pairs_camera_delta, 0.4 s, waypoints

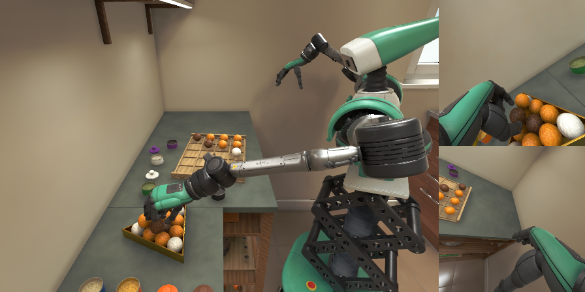R 344 -300 1172, 1 88 47, -84 -25 48, 96, tips 15 -12 123, 21 106 124, 4 106 125, -13 107 122, -28 104 102. L -161 190 627, -35 84 42, 93 27 23, 22, tips 15 -21 124, 15 -71 125, 6 -43 69, -10 -41 61, -21 -40 55. Camera 544, -1 -88 -47

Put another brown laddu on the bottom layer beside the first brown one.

R: position x=+0 y=+0 z=+0 | L: position x=+13 y=-65 z=+34 rotation rx=-0.2 ry=+1.7 rz=-0.3 grip=+12 thumb thumb_x=+0 thumb_y=+8 thumb_z=+0 index index_x=+0 index_y=-9 index_z=+0 middle middle_x=+0 middle_y=+0 middle_z=+5 ring ring_x=+0 ring_y=+1 ring_z=+4 little little_x=+0 little_y=+1 little_z=+4
